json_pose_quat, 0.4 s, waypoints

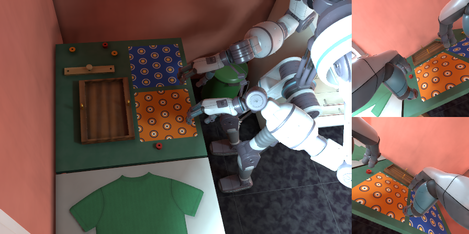R 372 -95 124, 38 1 -93, 93 -1 38, 65, tips 21 16 153, 30 101 155, 6 101 154. L 368 87 120, 37 0 -93, -93 0 -37, 65, tips 21 -15 153, 30 -101 155, 6 -101 154. Base. Camera 697 752 1349, -16 -48 -86, -98 15 11
{"right": {"position": [0.372, -0.095, 0.124], "rotation": [0.134, 0.696, 0.692, 0.139], "gripper": 0.065, "thumb": [0.021, 0.016, 0.153], "index": [0.030, 0.101, 0.155], "middle": [0.006, 0.101, 0.154]}, "left": {"position": [0.368, 0.087, 0.120], "rotation": [0.133, -0.696, 0.693, -0.134], "gripper": 0.065, "thumb": [0.021, -0.015, 0.153], "index": [0.030, -0.101, 0.155], "middle": [0.006, -0.101, 0.154]}, "base": [0.000, 0.000, 0.000]}

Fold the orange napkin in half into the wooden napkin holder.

{"right": {"rotation": [0.131, 0.696, 0.692, 0.138], "gripper": 0.064, "index": [0.030, 0.100, 0.155]}, "left": {"position": [0.368, 0.086, 0.120], "rotation": [0.132, -0.696, 0.693, -0.133], "thumb": [0.022, -0.015, 0.153], "index": [0.030, -0.100, 0.155]}, "base": [-0.019, 0.043, 0.010]}
